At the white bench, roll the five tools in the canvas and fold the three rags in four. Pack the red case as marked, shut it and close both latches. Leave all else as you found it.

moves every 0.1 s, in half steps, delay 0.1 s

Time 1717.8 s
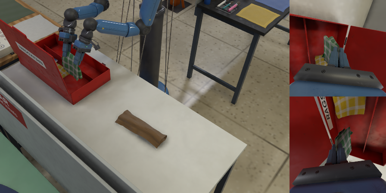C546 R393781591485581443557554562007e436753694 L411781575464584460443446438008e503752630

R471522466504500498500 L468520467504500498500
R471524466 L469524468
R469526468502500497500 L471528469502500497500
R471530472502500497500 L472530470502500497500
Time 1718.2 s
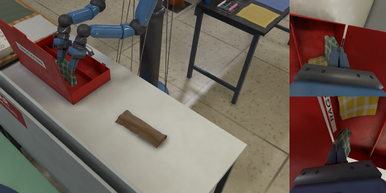C546 R386786583486582445557552563007e431750685 L404786567465585462442448437008e495749625

R476532473502500497500 L476530473502500497500
R479532475504500495500 L479530475504500498500
R479528478 L479528478504500498500
R481522482503500500500 L482524481
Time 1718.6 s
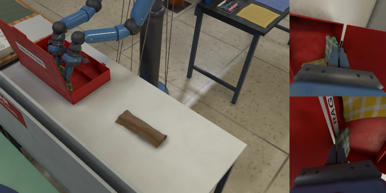C546 R380793577489584447559549564007e426746678 L399793561467587464441451436008e488745620

R487516487 L487516484
R493508492 L493508492
hold
hold
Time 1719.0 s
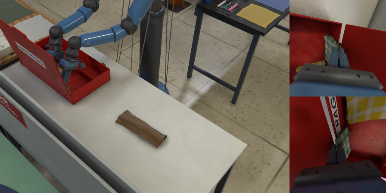C546 R377797574489585448559548565007e423743674 L395797557467588464441452435008e484742617

hold
hold
hold
hold
